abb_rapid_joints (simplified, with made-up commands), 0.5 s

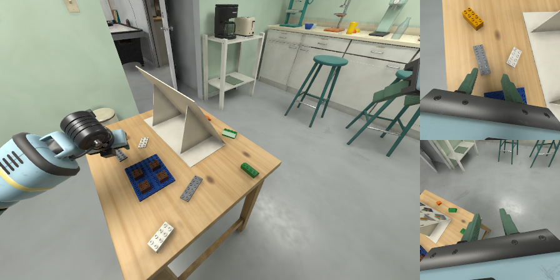R joints 133 64 -66 124 -112 95 61, 535 -323 339, 73 -11 -68, -14 -99 1, 42. L joints 78 52 -40 109 -143 92 62, 597 379 75, 51 24 -82, 44 -90 1, 52. Torso joints 312. Base. Camera 227 8 479, 74 7 -67, 9 -100 0
T_ROB_R: MoveAbsJ [132.5,64.4,-65.9,123.9,-112.1,95.0,61.3], v10, fine, tool0;
T_ROB_R: g_MoveTo 42.5;
T_ROB_L: MoveAbsJ [77.6,52.2,-40.1,108.7,-143.5,91.9,61.7], v10, fine, tool0;
T_ROB_L: g_MoveTo 52.4;
Set_torso [312.0];
Set_base [0.0,0.0,0.0];

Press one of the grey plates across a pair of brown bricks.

T_ROB_L: MoveAbsJ [87.4,47.7,-49.1,93.8,-146.6,96.6,76.5], v150, fine, tool0;
